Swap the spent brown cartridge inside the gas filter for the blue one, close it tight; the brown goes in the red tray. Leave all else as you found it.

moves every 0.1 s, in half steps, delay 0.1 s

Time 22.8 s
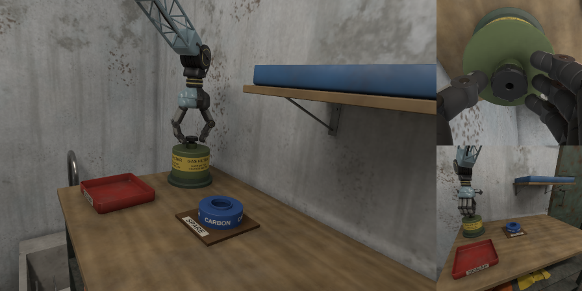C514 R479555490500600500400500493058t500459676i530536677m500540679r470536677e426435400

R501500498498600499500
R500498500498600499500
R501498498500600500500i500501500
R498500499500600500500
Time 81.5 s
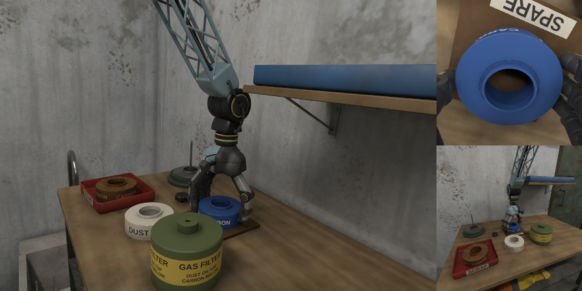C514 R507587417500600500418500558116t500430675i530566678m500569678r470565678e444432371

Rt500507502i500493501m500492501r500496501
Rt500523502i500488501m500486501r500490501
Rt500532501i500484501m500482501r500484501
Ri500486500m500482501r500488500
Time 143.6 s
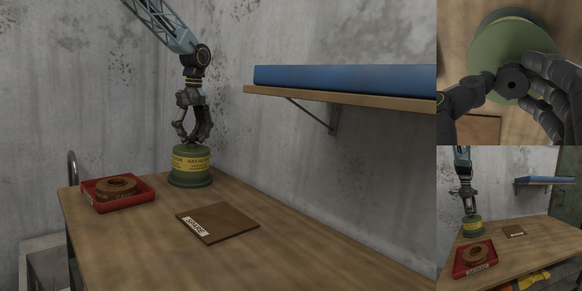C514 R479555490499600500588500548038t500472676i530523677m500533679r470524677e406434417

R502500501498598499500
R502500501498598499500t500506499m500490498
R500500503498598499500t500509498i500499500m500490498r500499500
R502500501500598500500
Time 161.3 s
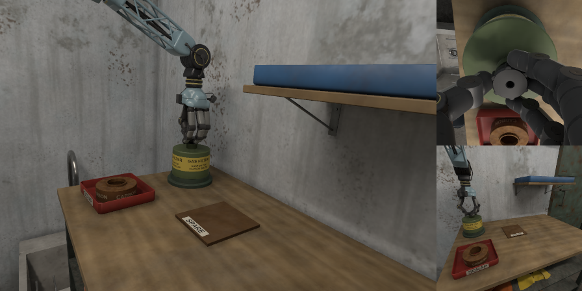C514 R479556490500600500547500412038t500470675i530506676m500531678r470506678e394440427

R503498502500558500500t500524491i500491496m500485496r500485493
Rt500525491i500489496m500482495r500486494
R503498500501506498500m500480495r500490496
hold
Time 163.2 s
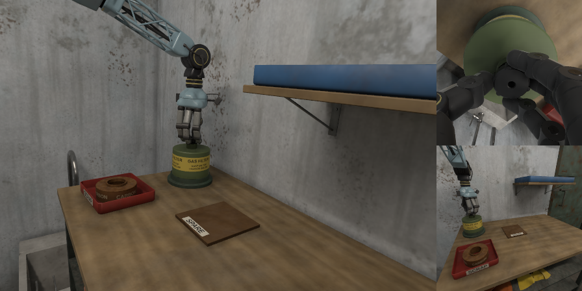C514 R479556491500600500474500403041t500470675i530506677m500534678r470503677e390444430

Rt500497500i500504500m500503500r500503500
R502494497t500492500i500513500m500506499r500511500
R503460495t500486501i500521501m500510500r500519501
R504420491t500486501i500531501m500511500r500530501e490464486
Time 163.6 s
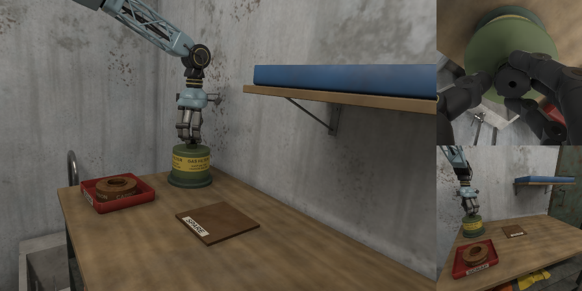C514 R479554491500600500474500404053t500463675i530515677m500540678r470510676e390443430

R512392476t500486501i500535499m500511500r500536499e489448477
R517400458t500488500i500523500m500511500r500527500e495446472
R529430435t500488500i500514501m500511500r500519501e504446466
R538454412m500507500r500508501e511452464
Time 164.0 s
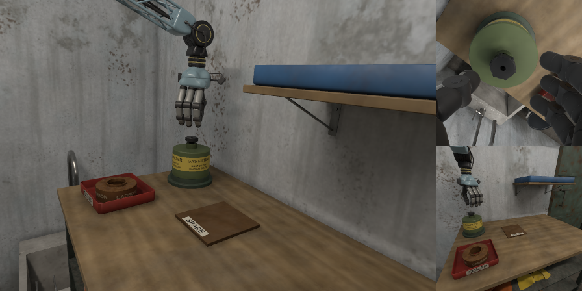C514 R483535483500600500473500404081t500449676i530546677m500553678r470545677e389432425

R546474398t500496500i500502501m500503500e515456464
R545484395r500501500e518462464
R544488396t500501500m500498500e521464463
R544488396t500502500e523470465
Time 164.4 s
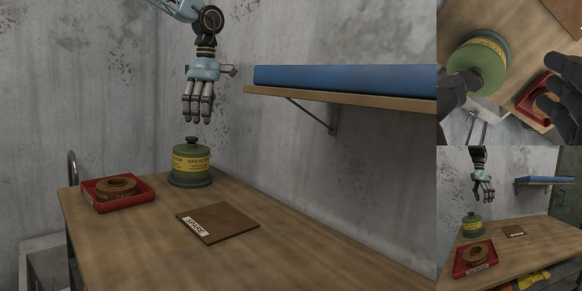C514 R490532465500600500473500404088t500445676i530548678m500556678r470548678e391425419

R545486395t500503500m500497500e524472466
R544488396t500504500m500497500
R542488402m500496500
R537488416t500503500
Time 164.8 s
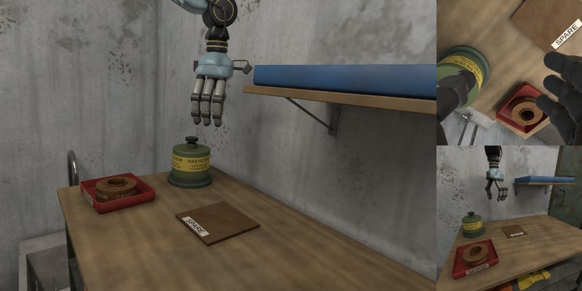C514 R499529445500600500474500404082t500447676i530548678m500553678r470548678e395419412

R523492447m500497500
Rm500497500
hold
hold
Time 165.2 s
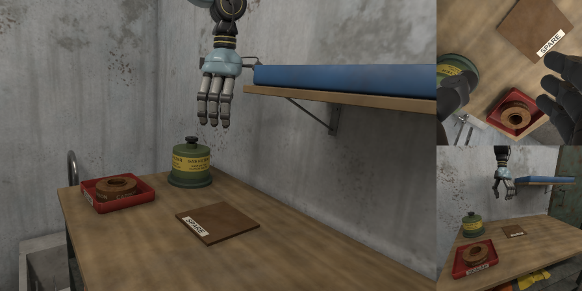C514 R502528435500600500473500404077t500449676i530548678m500549678r470548678e399416407

hold
hold
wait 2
R500502500
hold
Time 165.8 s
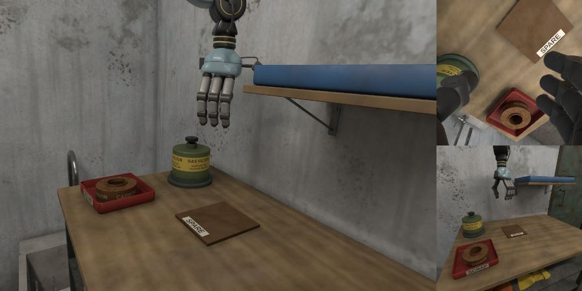C514 R502528435500600500473500404076t500449676i530548678m500549678r470548678e398416407

hold
hold
hold
hold
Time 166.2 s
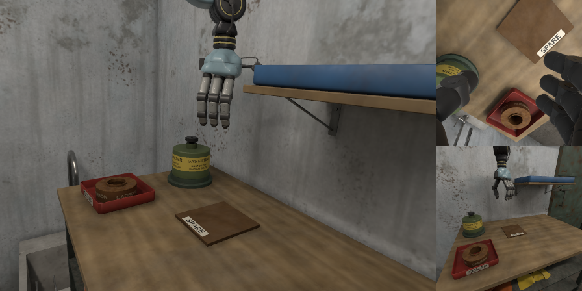C514 R502528436500600500473500404076t500449676i530548678m500549678r470548678e399417407

hold
hold
hold
hold
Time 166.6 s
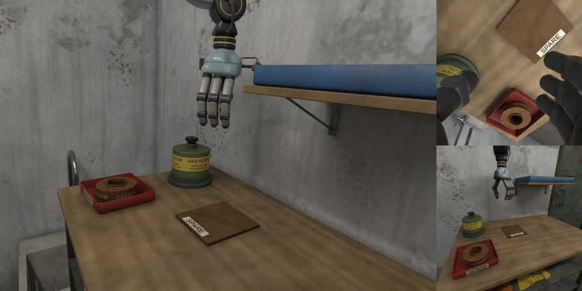C514 R502528436500600500473500404076t500449676i530548678m500549678r470548678e399417407

done
